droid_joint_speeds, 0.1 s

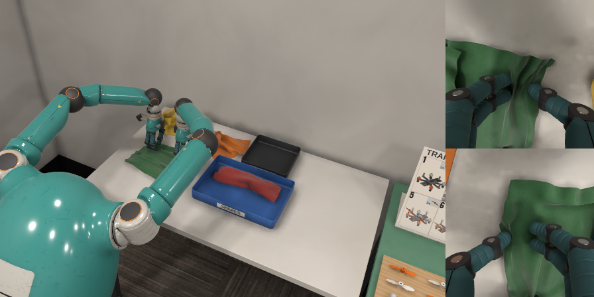R joints 134 44 -104 67 114 -77 -131, 630 -93 17, 0 0 -100, -100 4 0, 23, tips 0 -20 145, 12 20 146, -12 20 146. L joints 135 36 -105 61 -63 77 46, 632 44 17, 0 -1 -100, 100 -3 0, 21, tips 0 20 145, 12 -18 146, -12 -18 146. Torso joints 319. Base. Camera -546 -745 1163, 71 29 -64, 42 -91 5

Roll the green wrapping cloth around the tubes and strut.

[0.02, 0.05, 0.00, 0.14, -0.02, 0.03, 0.08, 0.88, 0.000, 0.013, -0.001, 0.000, -0.009, 0.000, 0.000, -0.009, 0.000, 0.02, 0.04, -0.01, 0.13, -0.01, -0.03, 0.08, 0.90, 0.000, 0.000, 0.000, 0.000, 0.011, -0.001, 0.000, 0.012, 0.000, 0.000, 0.000, 0.000, 0.00]
